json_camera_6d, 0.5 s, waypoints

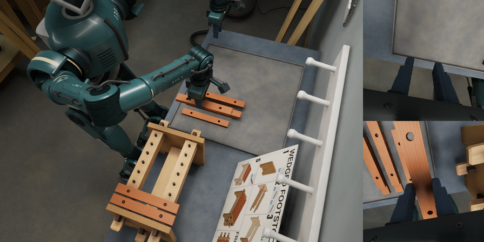R 67 -68 1003, 7 51 86, -36 81 -46, 27. L 151 -373 1223, 7 50 86, -39 81 -44, 30. Base. Camera 1863, -7 -51 -86
{"right": {"position": [0.067, -0.068, 1.003], "rotation": [0.929, 0.280, -0.242, -0.364, 0.812, -0.457], "gripper": 0.027}, "left": {"position": [0.151, -0.373, 1.223], "rotation": [0.917, 0.307, -0.255, -0.393, 0.807, -0.440], "gripper": 0.030}, "base": [0.000, 0.000, 0.000]}

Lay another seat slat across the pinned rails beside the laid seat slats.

{"right": {"position": [0.004, 0.007, 0.929], "rotation": [0.929, 0.283, -0.239, -0.365, 0.810, -0.459], "gripper": 0.000}, "left": {"position": [0.151, -0.373, 1.223], "rotation": [0.917, 0.307, -0.255, -0.393, 0.808, -0.440], "gripper": 0.030}, "base": [0.000, 0.000, 0.000]}
